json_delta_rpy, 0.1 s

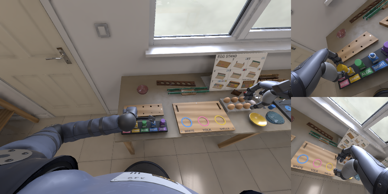R 439 -381 1142, 0 0 -100, 100 0 0, 29, tips 15 25 124, 23 69 125, 6 69 125, -10 40 66, -22 39 59. L 393 120 915, 0 0 -100, -97 -23 0, 19, tips 15 -27 125, 24 -61 125, 6 -61 125, -11 -43 56, -22 -41 51. Base. Head 9 53. Camera 124 11 1504, 60 9 -79, 15 -99 0

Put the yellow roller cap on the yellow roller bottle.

{"left": {"position": {"x": 0.8, "y": 0.4, "z": -7.8}, "rotation": {"roll": -0.1, "pitch": 0.4, "yaw": 0.1}, "grip": 0.04}}
